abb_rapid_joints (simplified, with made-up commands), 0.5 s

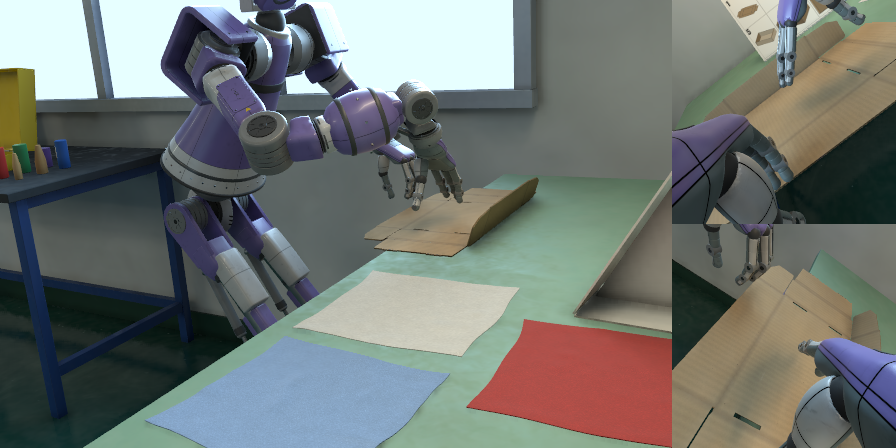R joints 80 32 -50 87 74 -87 -44, 526 -118 858, -2 -23 -97, 9 97 -23, 96, tips 15 -6 124, 25 140 101, 4 151 104, -12 129 110. L joints 48 35 -60 140 -1 -96 61, 372 62 831, 8 -1 -100, -99 9 -8, 31, tips 15 -23 125, 22 -70 125, 4 -70 125, -12 -70 122. Torso joints 410. Base. Camera 1123 -1445 1228, -51 82 -27, 86 51 -8
T_ROB_R: MoveAbsJ [80.5,31.8,-49.8,86.6,73.5,-86.6,-43.8], v10, fine, tool0;
T_ROB_R: g_MoveTo 96.0;
T_ROB_R: Set_thumb [15.2,-6.4,124.4];
T_ROB_R: Set_index [24.6,140.1,101.3];
T_ROB_R: Set_middle [4.1,151.1,104.3];
T_ROB_R: Set_ring [-12.2,129.3,110.0];
T_ROB_L: MoveAbsJ [47.9,34.8,-59.6,139.6,-1.1,-96.3,61.3], v10, fine, tool0;
T_ROB_L: g_MoveTo 31.4;
T_ROB_L: Set_thumb [15.3,-23.5,124.6];
T_ROB_L: Set_index [21.6,-69.6,125.4];
T_ROB_L: Set_middle [4.3,-70.1,125.2];
T_ROB_L: Set_ring [-12.4,-70.3,121.7];
Set_torso [409.6];
Set_base [0.0,0.0,0.0];

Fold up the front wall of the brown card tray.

T_ROB_R: MoveAbsJ [79.1,31.4,-50.3,85.5,72.5,-84.8,-45.1], v40, fine, tool0;
T_ROB_R: Set_thumb [15.2,-6.5,124.4];
T_ROB_R: Set_index [24.8,139.5,102.0];
T_ROB_R: Set_middle [4.1,151.2,104.2];
T_ROB_R: Set_ring [-11.8,128.6,110.1];
T_ROB_L: MoveAbsJ [38.6,34.9,-71.1,140.2,-20.0,-94.1,66.9], v200, fine, tool0;
T_ROB_L: g_MoveTo 31.2;
T_ROB_L: Set_thumb [15.4,-23.2,124.6];
T_ROB_L: Set_middle [4.3,-69.3,125.2];
Set_torso [408.7];
Set_base [0.2,0.1,0.0];
